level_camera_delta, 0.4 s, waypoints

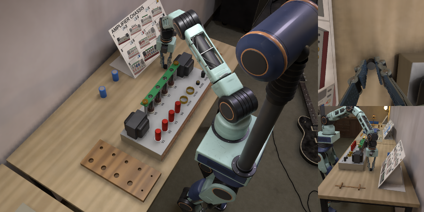R 33 1194 1233, 0 100 0, 96 0 -28, 21. Base. Camera 2040, 0 79 62, 100 0 0

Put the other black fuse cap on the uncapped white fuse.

R524362495501471501489 B500500500
